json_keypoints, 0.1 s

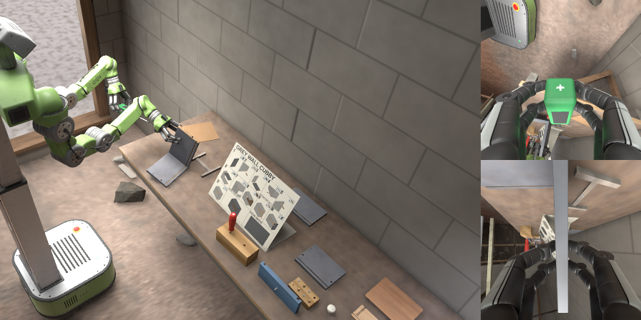R 627 -247 974, 27 -87 -42, 96 29 0, 8, tips 19 -10 145, 18 13 146, -18 13 146, -18 -10 146. L 577 222 894, -1 -49 -87, 95 26 -16, 35, tips 19 24 146, 18 -27 145, -18 -26 146, -18 25 146. Base. Camera -293 -1588 2340, 53 52 -67, 75 -65 8
{"right": {"points": [595.0, -143.4, 1025.0, 613.7, -251.4, 974.2, 640.2, -243.3, 974.3], "thumb": [18.7, -10.2, 145.0], "index": [18.4, 13.4, 145.9], "middle": [-18.4, 13.2, 145.9], "ring": [-18.4, -10.4, 145.9]}, "left": {"points": [578.4, 280.8, 997.9, 602.8, 228.8, 889.0, 551.0, 214.4, 898.0], "thumb": [18.5, 23.7, 145.9], "index": [18.4, -26.9, 145.1], "middle": [-18.4, -26.1, 145.5], "ring": [-18.4, 24.6, 145.7]}, "base": [0.0, 0.0, 0.000]}

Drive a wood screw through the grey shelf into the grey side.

{"right": {"points": [586.5, -116.0, 998.6, 610.7, -228.9, 964.4, 629.8, -223.0, 964.4], "thumb": [18.4, 22.5, 123.0], "index": [18.4, -33.9, 109.6], "middle": [-18.4, -33.9, 108.9], "ring": [-18.4, 36.5, 107.9]}, "left": {"points": [577.9, 281.7, 998.7, 595.6, 227.3, 891.3, 557.5, 216.8, 897.8], "thumb": [18.3, -14.1, 125.2], "index": [18.4, 23.2, 116.1], "middle": [-17.4, 24.5, 114.8], "ring": [-18.4, -24.4, 115.4]}, "base": [-0.1, 0.1, 0.000]}
